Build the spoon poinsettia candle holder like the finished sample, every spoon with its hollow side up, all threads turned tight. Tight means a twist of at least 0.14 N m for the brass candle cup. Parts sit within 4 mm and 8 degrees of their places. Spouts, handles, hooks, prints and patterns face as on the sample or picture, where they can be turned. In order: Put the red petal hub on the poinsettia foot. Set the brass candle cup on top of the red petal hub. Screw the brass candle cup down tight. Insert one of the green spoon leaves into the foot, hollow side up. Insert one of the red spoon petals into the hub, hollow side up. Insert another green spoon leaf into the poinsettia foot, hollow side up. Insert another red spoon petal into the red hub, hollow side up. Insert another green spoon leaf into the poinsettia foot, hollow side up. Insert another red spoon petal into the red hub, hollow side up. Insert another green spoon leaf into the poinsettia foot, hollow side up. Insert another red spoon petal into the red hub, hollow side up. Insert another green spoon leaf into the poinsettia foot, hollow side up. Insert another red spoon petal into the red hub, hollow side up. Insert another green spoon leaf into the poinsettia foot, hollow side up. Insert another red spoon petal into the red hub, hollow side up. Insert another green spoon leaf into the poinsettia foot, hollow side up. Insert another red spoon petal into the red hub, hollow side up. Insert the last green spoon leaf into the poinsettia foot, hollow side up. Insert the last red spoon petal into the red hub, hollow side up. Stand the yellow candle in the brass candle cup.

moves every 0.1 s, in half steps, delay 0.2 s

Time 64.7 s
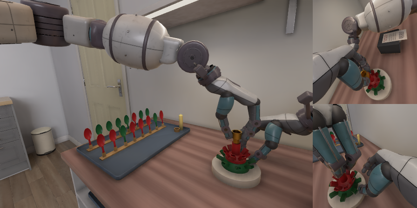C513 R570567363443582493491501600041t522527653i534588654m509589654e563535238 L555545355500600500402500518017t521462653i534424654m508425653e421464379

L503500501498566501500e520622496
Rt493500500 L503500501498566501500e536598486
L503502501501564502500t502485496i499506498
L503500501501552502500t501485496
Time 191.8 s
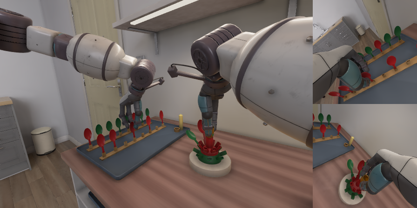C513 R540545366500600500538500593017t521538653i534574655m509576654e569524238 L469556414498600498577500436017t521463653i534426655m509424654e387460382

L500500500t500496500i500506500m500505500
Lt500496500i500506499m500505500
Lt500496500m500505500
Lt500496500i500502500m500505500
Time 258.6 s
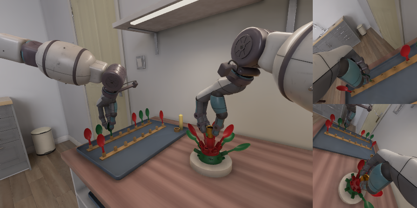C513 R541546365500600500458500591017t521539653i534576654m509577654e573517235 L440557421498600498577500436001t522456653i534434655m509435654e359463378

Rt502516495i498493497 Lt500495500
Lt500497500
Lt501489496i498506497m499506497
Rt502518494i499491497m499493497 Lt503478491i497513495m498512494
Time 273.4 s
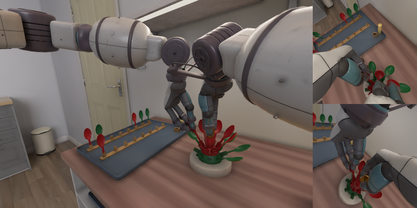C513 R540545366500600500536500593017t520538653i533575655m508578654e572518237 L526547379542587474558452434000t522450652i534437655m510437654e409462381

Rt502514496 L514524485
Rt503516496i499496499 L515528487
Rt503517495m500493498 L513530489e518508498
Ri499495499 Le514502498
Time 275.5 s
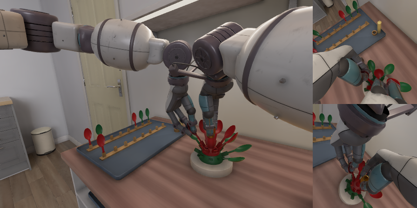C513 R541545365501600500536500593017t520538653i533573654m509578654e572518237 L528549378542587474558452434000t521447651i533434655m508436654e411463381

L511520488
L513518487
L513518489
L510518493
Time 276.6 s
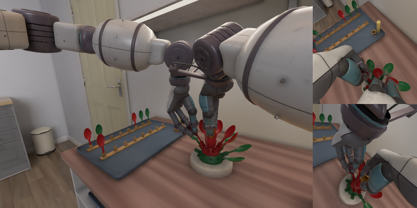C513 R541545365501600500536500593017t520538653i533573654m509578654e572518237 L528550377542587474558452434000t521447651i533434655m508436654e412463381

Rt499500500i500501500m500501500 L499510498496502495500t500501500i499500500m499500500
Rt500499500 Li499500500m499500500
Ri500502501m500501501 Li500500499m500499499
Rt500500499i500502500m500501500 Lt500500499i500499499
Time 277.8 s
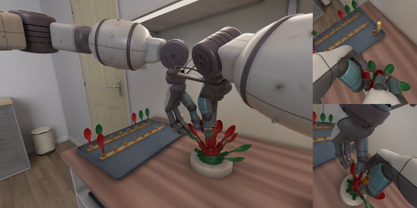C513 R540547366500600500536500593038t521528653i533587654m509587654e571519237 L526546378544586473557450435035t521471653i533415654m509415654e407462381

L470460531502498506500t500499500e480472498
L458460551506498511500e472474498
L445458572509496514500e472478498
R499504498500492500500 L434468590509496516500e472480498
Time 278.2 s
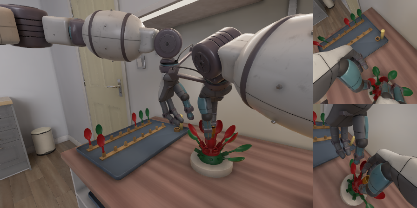C513 R540547366500600500536500593038t521529653i533587654m509587654e571519237 L520539384542587474559452435037t521471653i533413654m509413654e403458381

R500500500500484500500 L432474602510496518500e472484498
R503496501500474500500 L432480608512496519500e474486498
R502502499500466500500 L432488608512494519500e480488498
R504496501500458500500 L433492612512494519500e487490498
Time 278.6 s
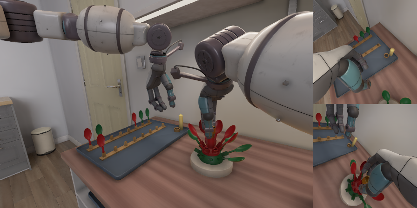C513 R540547366500600500528500596038t521529653i533587654m509587654e572518236 L506532404531593481566464434037t521471653i533413654m509413654e396454381

R502498499500452500500 L433498612512496519500e494498500
R502500499501450502500 L431508612512496519500e498502501
R502498499501452502500 L433510612512494517500e503504501
R502500499501458502500 L434520609512494517500e509512503
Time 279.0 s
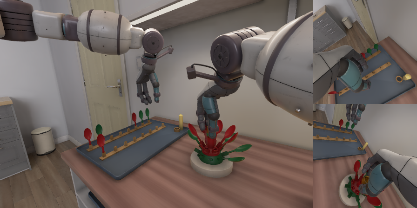C513 R540546366501600500496500600038t521529653i533587654m509587654e574517234 L490531428519598490572479434037t521471653i533413654m509413654e392453381

R500500500501464502500 L439530604512496519500e513516502
R502500499498474501500 L450542587512496517500
R502500499498482501500 L464550566511496513500
L481554538509498508500
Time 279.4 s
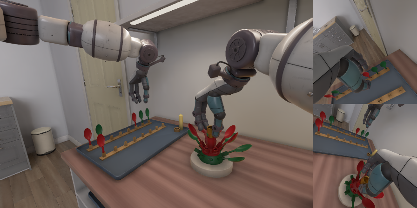C513 R540546366500600500465500594038t521529653i533587654m509587654e574516235 L475536453505600498576495436037t521471653i533413654m509413654e395456381

R500500500500498500500 L496544514506500504500
L500524500
L501508497
hold
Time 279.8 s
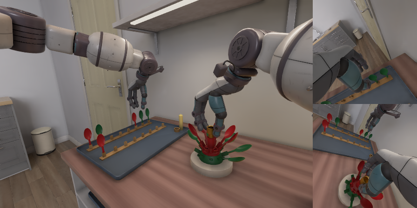C513 R540546366500600500461500592038t521529653i533587654m509587654e573516235 L472545458501600501577500436037t521471653i533413654m509413654e398461382

hold
R505502496t500502500m500499500 L502512506t500499500m500501500
R508500493t500506500i501496500m500495500 L505524509t500496500i500504500m500504500
R509500495t500509500i501493500m500492500 L506530511498500501500m500504500e519510500
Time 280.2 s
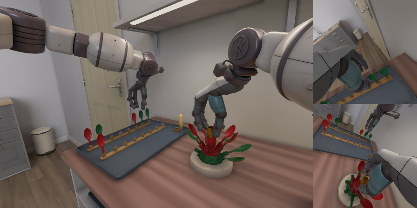C513 R540546366500600500461500592038t521529653i533587654m509587654e573516235 L472545458501600502577500436037t521471653i533413654m509413654e397461382

R504500499t500510500i500490500m500490500 L506528511t500496500i500504500m500505500
Rt500504500i500496500m500495500 L504528507t500497500i500504500m500504500
Rt500498500i500496500m500496500 L502530506t500497500i500504500m500505500
Rt501506498i499498499m500498499 L501528504497500499500t500497500i500504500m500505500
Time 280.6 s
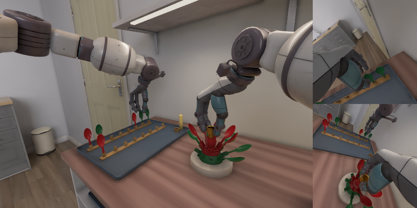C513 R542546365500600500461500592021t521537654i534579654m509578655e574516234 L473552460500600500577500436027t522466653i533418654m509419654e402464382

Rt502520494i498492498m500492497 L501524502t500497500i500504500m500505500
Rt503526492i498490497m499490496 L501514502t500496500i500504500m500505500
Rt503526492i499490497m499490496 L500504500t500496500i500504500m500505500
Ri499489496m499490495 Lt500496500i500504500m500505500
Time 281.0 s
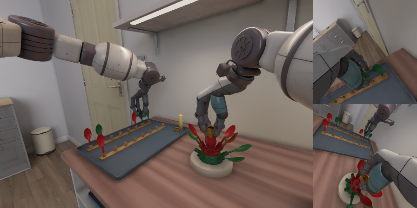C513 R542546365500600500461500592017t521539653i533577654m509577654e574516234 L473557461501600499577499436017t522462653i533424654m509426654e403467382

Rt502523492 L500500500t500496500i500504500m500505500
Rt502521493i498490497m500491496 Lt499496500i500504500m500505500
Rt502520493i498491497 Lt499496500i500504500m500505500
Lt500496500i500505500m500504500
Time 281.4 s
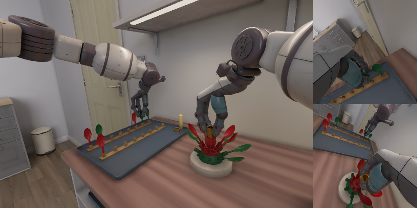C513 R542546365500600500461500592017t521540653i534577654m508576654e574516234 L473557461501600499577499436008t522458653i534428654m509431654e403467382

Lt500496500i500505500
Lt500496500i500505500
Rt502522493i499490497 Lt500496500
Lt500497499m500503499
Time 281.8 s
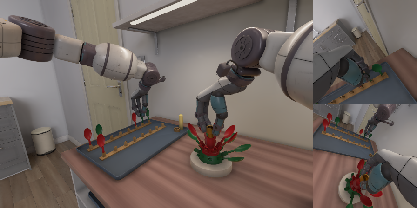C513 R542546365500600500461500592017t521540653i533578654m508577654e574516234 L473557461501600499577499436000t521453653i534434655m509435655e403467382

Rt502523492i498489497m500490496 Lt501489496i499505498m499507497
Lt502481493i498509496m499510495
Lt502479491i497509495m499511494
Lt502479492i497510496m499511494
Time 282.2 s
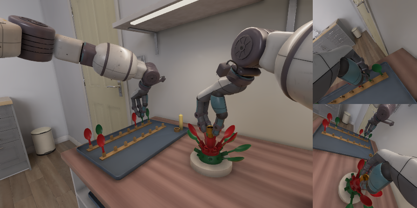C513 R542546365500600500461500592017t521540653i534578654m509577654e574516234 L473557461501600499577499436000t522451653i534436654m509437654e403467382

R500498500 L499498498t502479492
Li498511496m497512494
Rt502522493 L500498500t502478491
Li497511495
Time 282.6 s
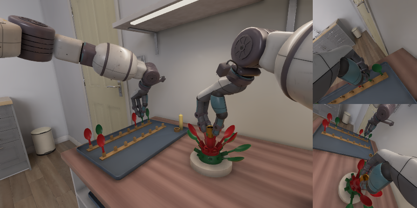C513 R542546365500600500461500592017t521540653i533578654m509577654e574516234 L473557461501600499577499436000t522450652i533436654m510437654e403467382

Lt503477491
R500492500t502521493i499490497 L499490498
R500480500 L499476498
R499474498500506500500t502520493m500491496 L500460500e495478497
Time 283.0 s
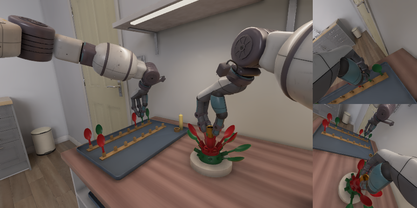C513 R542546365500600500461500592017t521540653i533578654m509577654e574516234 L473557461501600499577499436000t521450652i533436654m508437654e403467382

R497476499502518499500 L501452497497500497500e491474497
R496480499502532499500t502519494 L508448485493504492500e485476500
R494480500500542500500i498491497m499491496e503498497 L519450467486508488500e475478500
R494476502502546499500e504492499 L538454448481512481500e472480498
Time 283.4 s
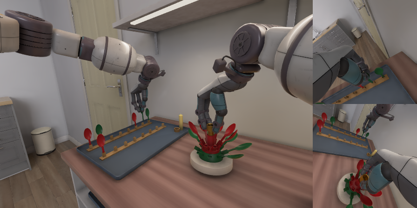C513 R542544365500600500473500596017t521540653i534578654m509577654e574515233 L475548460503600497576496435000t521450652i533436654m508437654e400462382

R494484502500548500500t501518494e501494502 L554472426476514476500e475492500
R494490502500548500500e498496507 L565486414472516473500e477502501
R494488502502548499500e496498514 L570498410472518473500e484510501
R496490499499542498500e494500514 L569510407472518471500t502478491e487520504
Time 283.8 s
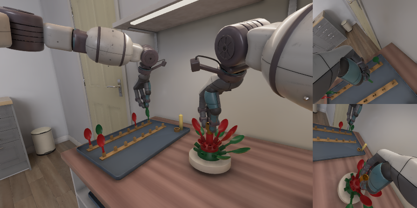C513 R541542366499600500504500600017t521540653i534578654m509577654e575514233 L484541447516597483569476431000t521450652i533436654m508438654e396460382

R496488501499532498500e495498516 L571514408472516471500e490526503
R496488501499522498500e495496512 L569518408470516472500e495530504
Re497498505 L569526407470516472500e499538504
R499492498 L568528411472516471500e501540504
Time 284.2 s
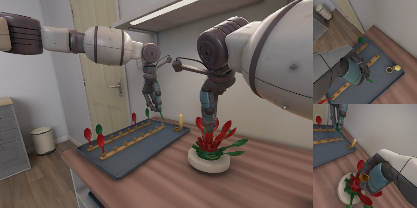C513 R540543366500600500533500594017t521540653i534578654m509577654e573515237 L502543424532585458550447431000t521450652i533436654m508437654e393464383

R499504498 L566536410472516471500e506548504
R497510499 L558538418475514474500e508552504
R497510499 L548538434478512478500e507548502
R497504499 L534534449484510482500e509538501
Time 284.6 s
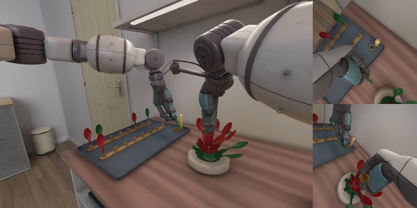C513 R540544366500600500534500594017t521540653i534578654m509577654e573516237 L515548407541570441532429438000t521450652i533436654m508437654e394471383

L522528464491506490500
L512518477
L505510490
Rt502519494i498490497m500491496
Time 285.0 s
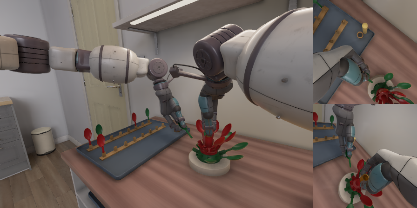C513 R540546366500600500534500594017t521540653i534578654m509577654e572517236 L522555397543560432521420443000t521450652i533436654m508437654e396479384

L500500500499500498500
hold
hold
L504504492497500497500
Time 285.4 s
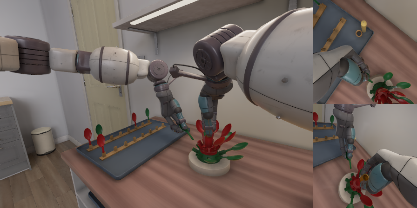C513 R540546366500600500534500594017t521540653i534578654m509577654e572517237 L523555397543559432521420444000t521450652i533436654m508437654e396479384

L508510485496500493500
L511514482495500491500
L511514482496502493500
L511514482
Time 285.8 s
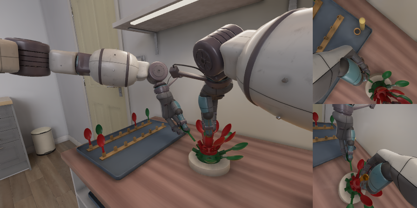C513 R540546366500600500534500594017t521540653i534578654m509577654e572517236 L524556395545556431518418445000t521450652i533436654m508437654e396481384

L513512481
L512510479
L511512475t501478491m500512493
L512514473
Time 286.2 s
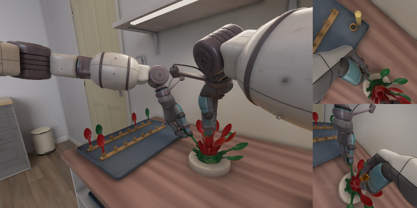C513 R540546366500600500534500594017t521539653i533577654m509577654e573517236 L526559391546554430516417446000t521449652i533436654m508438654e396484383

Rt504521494 L514516472e515498500
L512512479m498511494
hold
hold
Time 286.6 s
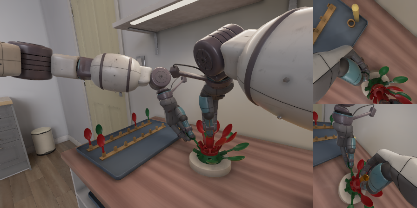C513 R540546365500600499534500594017t520538653i533576654m509576653e573517236 L528561388546554430516417446000t521450652i533436654m511437654e397484383

Rt504520493i499493497m499493497 L498504494497496497500t500483494i498509497m497509496
L493502498496494493500t500494498i499503499m499503499
L494502500496494495500t500501500i500500499m501500500
Rt504524492i499491497m500491496 L497502499i500500499m501500500
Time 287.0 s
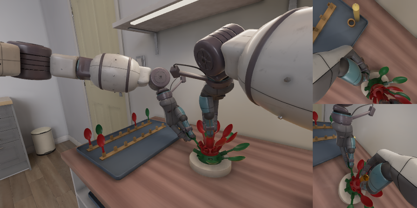C513 R540546365500600499534500594017t520538653i533576654m508576653e573517236 L528561388549552430515416448000t522450653i533435655m510437654e395484383

R499498503t505527491i498488496m500489496 Li500499500m500499500
Rt505528490m500489495 Lt499500499m500499499
Ri498487496m500488495 Lt499502499i499497500m500497499
L498500501t499507500i500492500m500491499
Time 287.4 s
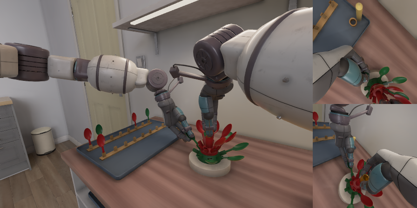C513 R540546365500600500534500594016t521539653i534577654m508576653e573517236 L527561388551551431515416449000t522452653i534434655m511435654e394485383

Rt504527491 L492494509t499513500i500486500m500485499
L485486519t500513501m499486501
Rt504525492i498488496m499490496 L481480525t500512501i500490500m498489501
Rt504523492i498489496 L481478527t500509500i500492500m498492501
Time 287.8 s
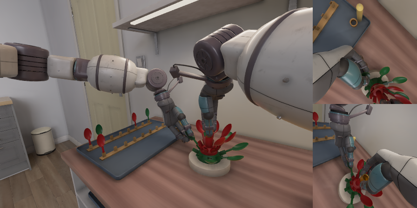C513 R540546366500600500534500594016t521539653i534577654m509576653e573517236 L526560389551551431515416449017t521461652i533423654m511424653e394485383

Rt503522493m500491497 L478476528503498503500t500505500
Rt503521494i498490497 L469474527507496508500t500501500
Rt503520494 L450466520513494515500e468456500
L430460510517490522500
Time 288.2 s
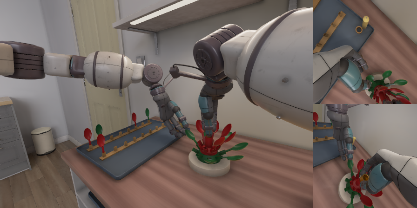C513 R540546366500600500534500594017t521539653i534577654m509576654e573517236 L521555395550553432517417447037t521471653i533414654m509414654e390483384

Rt503519494i498491497m499492497 L410454500523488526500
Rt503518495m499493497 L395454487526486529500
Rt502517495i498492497 L389454481527484531500e434442490
Rm500493497 L386460473527486533500
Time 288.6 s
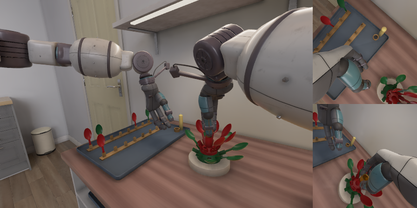C513 R540546366500600500534500594017t521539653i534577654m508576654e572516236 L505547397546570445534429438037t521471653i533413654m509413654e381473383

L387466469527486533500
Rt503518495i498490497 L388470465528486535500
Rt503519494m500492497 L387476463528484535500e458470486
L388482460526484534500e462474487
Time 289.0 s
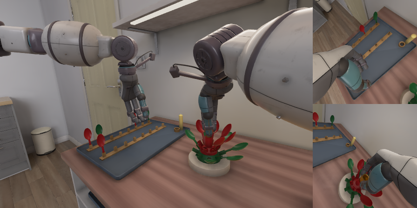C513 R540546366500600500534500594017t521539653i534577654m508576654e573517237 L480540393533588466556453432037t521471653i533413654m509413654e366463380

L390490460526486534500e469482489
L395502460526486534500
L416522466522488529500
L441536475518490524500
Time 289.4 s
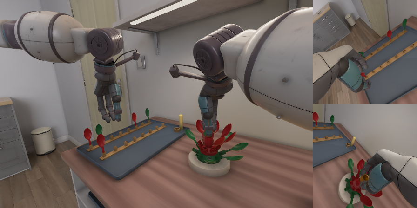C513 R540546366500600500534500594017t521539653i533578654m508576654e573517236 L453537384512599491573485433037t521471653i533413654m509413654e355459377

L468542485510492518500
L490538495
L497524499501500504500e516500503
L499508498501500502500
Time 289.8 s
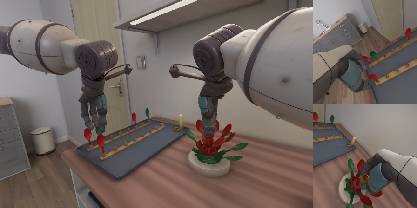C513 R540546366500600500534500594017t521539653i533577654m509576654e573517236 L444545381501600500577499437037t521471653i533413654m509413654e357461378

hold
L500500500
L501502502t500498500i500501500m500501500
L500510506t500494500i500504500m500505500
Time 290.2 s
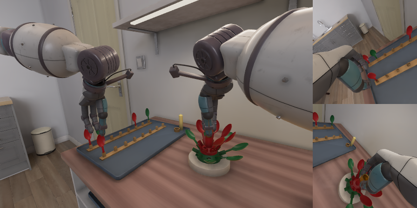C513 R540546366500600500534500594017t521539653i533577654m508576654e572517236 L444546381500600500577500437037t521471653i533413654m509413654e358460378

L501520510i500504500
L499526511498500501500t500495500i500504500m500505500
L501526510t500496500i500504500m500505500
L501526508499500503500t500497500i500504500m500505500
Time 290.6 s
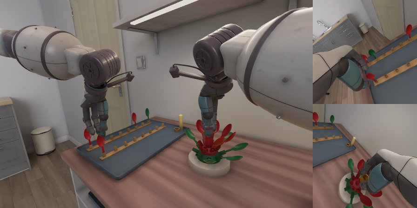C513 R540546366500600500534500594017t522539653i533577654m508576654e573517236 L444549383499600499577500437026t521465653i533417654m509418654e359462378

Rt502518494 L500526506t500496500i500504500m500505500
L499526504t500496500i500505500m500505500
L501524502500500500500t500496500i500505500m500505500
L500514500t500496500i500505500m500505500
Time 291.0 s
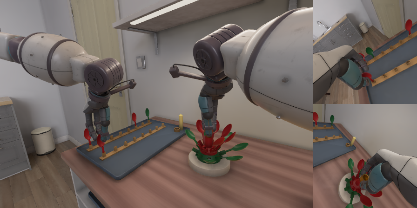C513 R540546366500600500534500594017t522539653i533577654m508576654e573517236 L444554384498600499577501437018t521461653i533422655m509424654e360464379

Rt502519494m500491496 Lt500496500i500505500m500505500
Lt500496500i500505500m500505500
Lt500496500i500505500m500505500
Lt500496500i500505500m500504500
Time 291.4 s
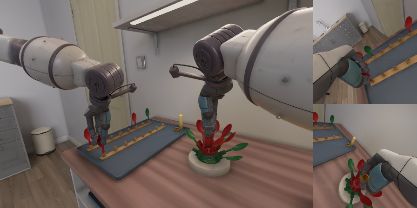C513 R540546366500600500534500594017t522539653i533577654m509576654e573517236 L444557384498600499577501436006t522456653i533428655m509430655e361465379

Lt500496500i500505500m500503500
Lt500495500
Lt500495499i500503499m500503499
Lt501486495i498506497m499507496
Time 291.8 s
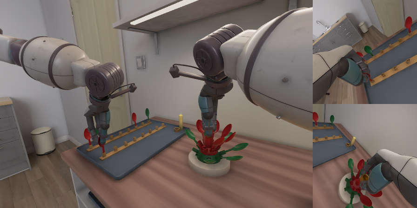C513 R540546366500600500534500594017t522539653i533577654m509576654e573517236 L444557384498600499577501436000t522452653i534434655m509435655e361465379

Lt502478490i497510495m498512493
Lt503477490i497511495m498512493
Rt501520494i499489497 L500500500t503477490i498512495m499512494
L500498500
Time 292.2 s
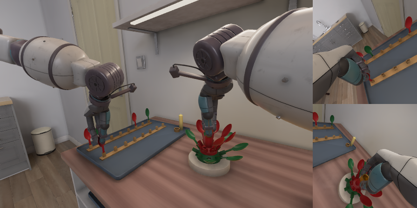C513 R540546366500600500534500594017t522539653i533577654m509576654e573517236 L444557384498600499577501437000t522449652i533435654m508436654e361465379

L500484500e499490498
L500468500t502478491m498512494e492482496
Rt501519494i498490497m500492497 L502456499497500499500e490480495
Rt501518495i498491497m500493497 L506452500497500497500
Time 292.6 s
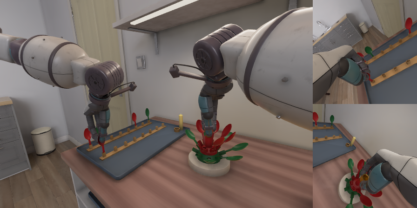C513 R540546366500600500534500594017t521539653i534577654m509576654e572516236 L444554384498600499577501436000t522449652i534435654m510436654e361464379

L524444503496500493500
Rt501516495i498492497 L543446503494500489500
L573446504493500485500e535474504
Rt501515495m499493497 L595452503490500482500e551474507
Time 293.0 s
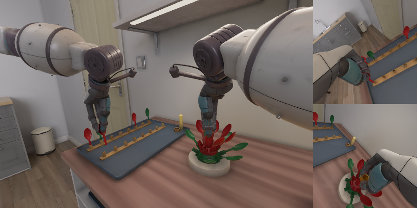C513 R540546366500600500534500594017t521539653i534577654m509576654e572516236 L448544384502600496577496437000t522449652i534435654m509436654e359461378

Rt501516495 L608460503490500482500e564478509
Rt501518494i498490497m500492497 L613468504489500480500e572486508
Rt502521494i498489497m500491497 L614478503489500480500e574490508
Rt502521493m500491496 L616484503489498480500e571492506
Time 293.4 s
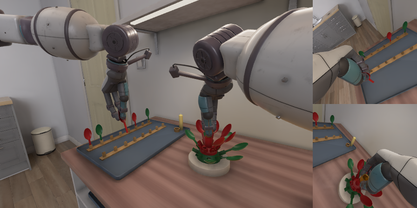C513 R540546366500600500534500594017t521539653i534577654m508576654e572517237 L469534385514598489576482437000t522449652i534435654m509436654e369456379

Ri498489496 L618490500491498480500
Rt502520493 L617502498491500480500
Rt501519494i498490497m500492497 L613512497491500480500
L606520496491498480500e561518501
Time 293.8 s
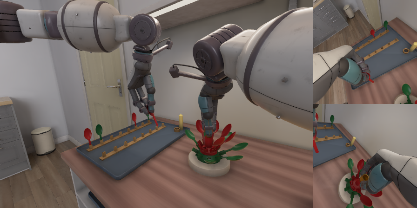C513 R540546366500600500534500594017t521539653i534577654m509576654e572516236 L495531385528594482573467440000t522449652i534435654m509436654e386454381

L588532493492498482500e551520501
L567538491493500485500
L541536491496500489500
L520532491
